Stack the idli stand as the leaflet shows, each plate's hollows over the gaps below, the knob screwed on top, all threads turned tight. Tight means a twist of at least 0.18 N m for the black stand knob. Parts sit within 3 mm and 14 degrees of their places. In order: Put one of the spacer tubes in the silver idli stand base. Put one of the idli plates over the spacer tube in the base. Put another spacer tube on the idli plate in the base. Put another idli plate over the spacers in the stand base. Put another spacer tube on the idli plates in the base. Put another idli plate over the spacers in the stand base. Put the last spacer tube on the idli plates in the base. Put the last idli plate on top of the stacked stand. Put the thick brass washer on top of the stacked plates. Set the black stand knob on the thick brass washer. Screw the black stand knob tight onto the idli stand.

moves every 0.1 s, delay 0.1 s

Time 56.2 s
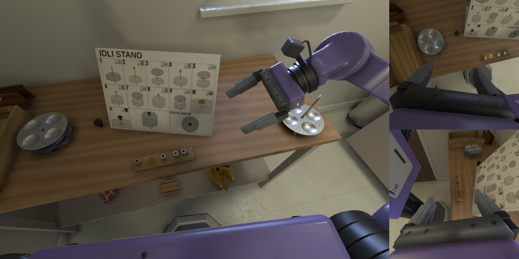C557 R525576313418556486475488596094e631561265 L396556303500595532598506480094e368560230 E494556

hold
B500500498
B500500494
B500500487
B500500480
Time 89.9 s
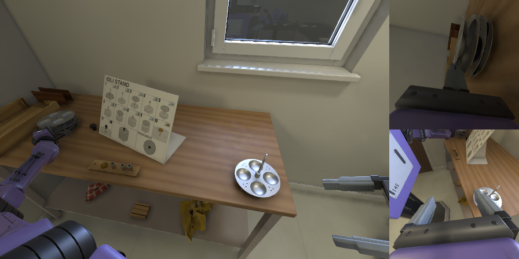C542 R566581284424556532531488594094e629566186 L320630401443507582504600494001e384601282 E527541

hold
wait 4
L501498499
hold
hold
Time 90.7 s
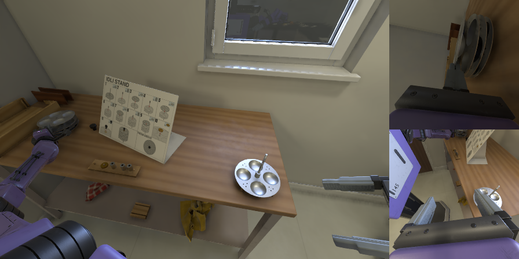C542 R566581284424556532531488594094e629566186 L320630401443507582504600494001e384601283 E527541

hold
hold
L500487499
L500474499
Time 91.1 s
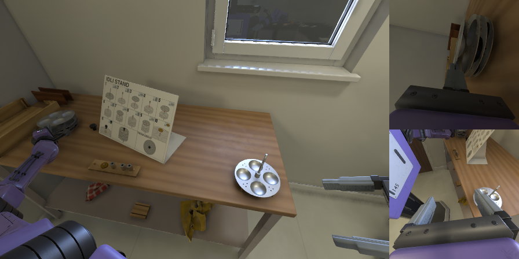C542 R566581284424556532531488594094e629566186 L320630401443507582504600494001e384601282 E527541

L501456499
L504444499
L509434499
L514430497
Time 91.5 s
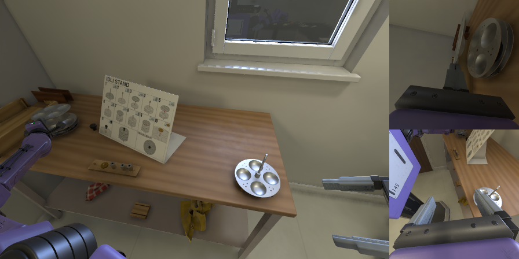C542 R566581284424556532531488594094e629566186 L320617400443507582505600494001e381594279 E527541

L521429496
L526429493
L533432492
L538435490
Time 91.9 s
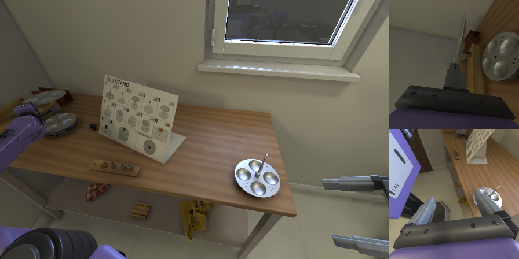C542 R566581284424556532531488594094e629566186 L327595399443508582505600494001e378585273 E527541

L544440488
L548445487501501501500
L554450486501504501500
L558454485501509501500
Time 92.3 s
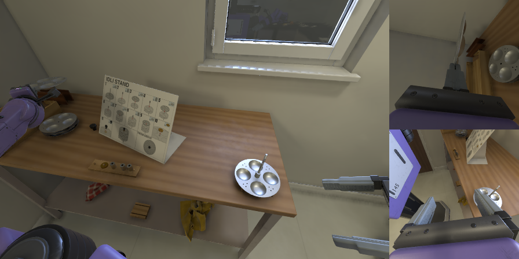C542 R566581284424556532531488594094e629566186 L341576395444508582504600494001e377580267 E527541

L562459485501515500500
L565462484501519500500
L568466484501522500500
L570469484501523500500
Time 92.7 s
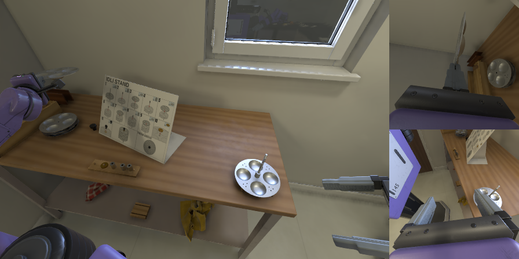C542 R566581284424556532531488594094e629566186 L361564391458508590503600493001e376578261 E527541

Re500500500 L572472484502523500500e501492480
L573475483502523500500
L573478482501523500500
L574480481501524500500
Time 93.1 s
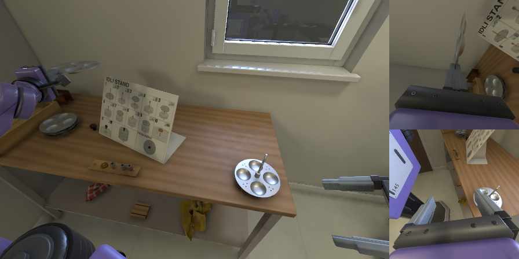C542 R566581284424556532531488594094e629566186 L384555386482507598501600493001e376575254 E527541

L574482481501524499500
L574484481501523499500
L575486481501523499500
L575487480501523499500e500496502
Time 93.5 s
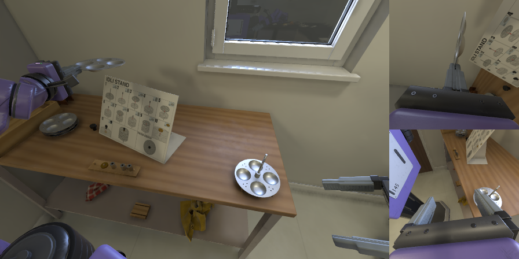C542 R566581284424556532531488594094e629566186 L409550380508507599500600493001e377573251 E527541

L575489479501524499500e500495505
L575490479502524499500e499498509
L575491478502523499500e499498514
L576493478501523499500
